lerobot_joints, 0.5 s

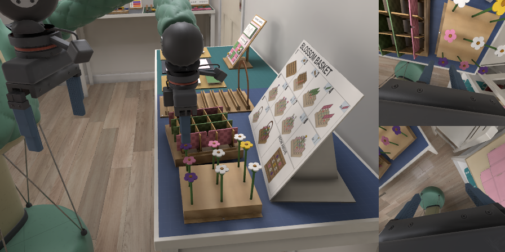R joints -21 131 29 114 126 -77 38, 646 -363 266, 0 0 -100, 0 -100 0, 110. L joints 116 10 -113 86 118 -76 87, 794 -133 137, -1 0 -100, 35 -94 0, 38. Torso joints 486. Camera 984 -756 516, -24 84 -48, 96 26 -3
{"right_j1.pos": -20.6, "right_j2.pos": 130.8, "right_j3.pos": 29.5, "right_j4.pos": 114.5, "right_j5.pos": 125.7, "right_j6.pos": -77.3, "right_j7.pos": 38.4, "right_grip.pos": 100, "left_j1.pos": 116.2, "left_j2.pos": 10.4, "left_j3.pos": -113.2, "left_j4.pos": 85.7, "left_j5.pos": 117.9, "left_j6.pos": -75.5, "left_j7.pos": 86.8, "left_grip.pos": 35, "t1.pos": 486.3}

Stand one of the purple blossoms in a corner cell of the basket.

{"right_j1.pos": -20.6, "right_j2.pos": 130.7, "right_j3.pos": 29.4, "right_j4.pos": 114.5, "right_j5.pos": 125.6, "right_j6.pos": -77.3, "right_j7.pos": 38.4, "right_grip.pos": 100, "left_j1.pos": 115.7, "left_j2.pos": 10.2, "left_j3.pos": -113.4, "left_j4.pos": 85.9, "left_j5.pos": 117.1, "left_j6.pos": -74.9, "left_j7.pos": 87.3, "left_grip.pos": 35, "t1.pos": 486.4}
